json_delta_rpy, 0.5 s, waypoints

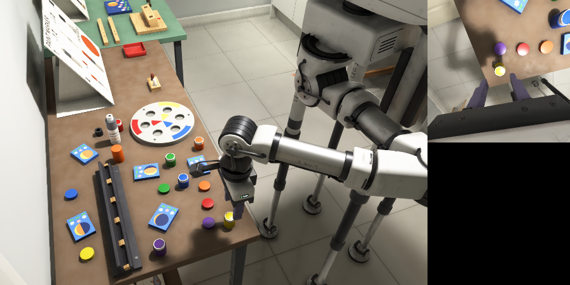R 560 89 842, 0 0 -100, -26 -96 0, 48. Base. Camera 870 481 1534, -39 -60 -70, -84 54 1

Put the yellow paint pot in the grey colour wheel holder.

{"arm": {"position": {"x": 3.9, "y": -5.5, "z": -54.5}}, "base": {"forward": -0.1, "left": 0.0, "turn_left": 0.0}}
